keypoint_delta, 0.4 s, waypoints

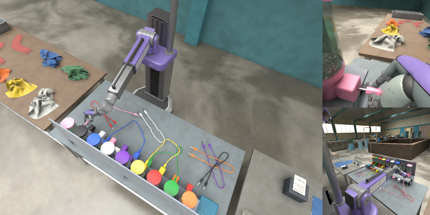R -472 1152 629, -33 83 -45, -82 -1 58, 0, tips 13 39 122, 16 63 122, 7 33 70, -8 29 64, -17 31 56. Base. Camera 1309, 5 83 56, 100 -6 0

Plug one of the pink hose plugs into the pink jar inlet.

R501501487492499505493499507t510535478i507463482m500500500r500500499l501500501 B500500500
